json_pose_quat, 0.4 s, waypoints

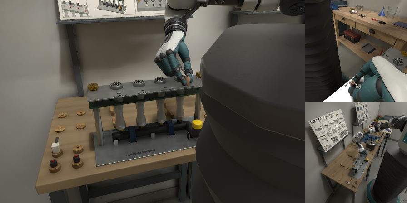R 251 -293 191, -50 21 -84, 37 93 1, 2, tips 16 34 124, 16 57 126, 7 45 63, -10 43 56, -22 42 50. Base. Camera 117 241 393, 35 -83 -44, -92 -39 -2
{"arm": {"position": [0.251, -0.293, 0.191], "rotation": [0.278, -0.178, -0.942, -0.060], "gripper": 0.002, "thumb": [0.016, 0.034, 0.124], "index": [0.016, 0.057, 0.126], "middle": [0.007, 0.045, 0.063], "ring": [-0.010, 0.043, 0.056], "little": [-0.022, 0.042, 0.050]}, "base": [0.000, 0.000, 0.000]}

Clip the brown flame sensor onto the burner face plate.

{"arm": {"position": [0.250, -0.293, 0.191], "gripper": 0.018, "thumb": [0.015, 0.023, 0.125], "index": [0.015, 0.069, 0.125], "middle": [0.007, 0.043, 0.066], "ring": [-0.010, 0.041, 0.058], "little": [-0.022, 0.040, 0.053]}}
